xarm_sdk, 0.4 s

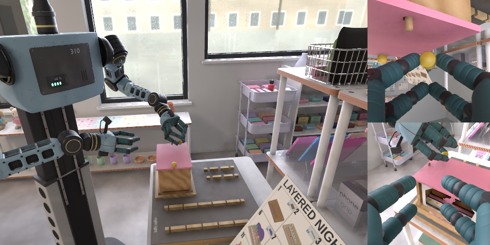R 266 113 224, 29 91 -31, 95 -30 1, 27, tips 18 -21 131, 19 21 131, -19 22 131, -19 -22 131. L 371 278 192, 78 -30 -54, 36 93 0, 13, tips 19 14 130, 19 -16 131, -19 -6 128, -19 7 128. Base. Camera 884 -422 637, -53 75 -39, 82 57 -2
right.set_servo_cartesian([266.1, 113.3, 223.9, 179.0, -72.1, 73.5])
right.set_gripper_position(202)
right.move_thumb(18.4, -21.3, 131.2)
right.move_index(18.6, 21.4, 131.1)
right.move_middle(-18.6, 21.6, 130.9)
right.move_ring(-18.6, -22.0, 130.8)
left.set_servo_cartesian([371.0, 278.1, 191.5, -179.9, 57.1, 158.9])
left.set_gripper_position(102)
left.move_thumb(18.7, 13.8, 130.3)
left.move_index(18.6, -15.8, 130.7)
left.move_middle(-18.6, -6.4, 127.8)
left.move_ring(-18.6, 6.5, 127.7)
base.move(0.0, 0.0, 0.0)

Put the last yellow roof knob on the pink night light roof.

right.set_servo_cartesian([266.3, 113.5, 223.8, 179.3, -72.1, 73.2])
right.set_gripper_position(201)
right.move_thumb(18.4, -21.4, 131.2)
right.move_index(18.6, 21.5, 131.0)
right.move_middle(-18.6, 21.6, 130.6)
right.move_ring(-18.6, -22.7, 130.5)
left.set_servo_cartesian([366.7, 279.5, 204.9, -162.3, 52.4, 178.8])
left.set_gripper_position(0)
left.move_thumb(18.7, 6.1, 127.4)
left.move_index(18.6, -2.8, 125.7)
left.move_middle(-18.6, -2.3, 126.5)
left.move_ring(-18.6, 2.7, 126.4)
